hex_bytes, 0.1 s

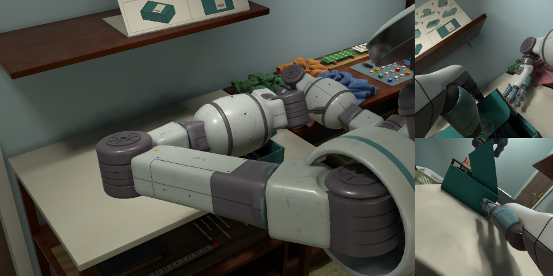R 166 959 1523, -25 95 -21, -73 -32 -61, 33, tips 73 128 92, 37 174 124, 6 189 126. L 136 770 1332, -17 90 40, 35 44 -83, 20, tips 21 -30 153, 22 -86 155, 9 -54 91. Base. Camera 1732, -1 52 85, 100 2 0

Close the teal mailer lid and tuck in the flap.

8068007FE800800800B708008008008008008008008008008148548338C17EF7CCFA3800800800800800800800800800800800800
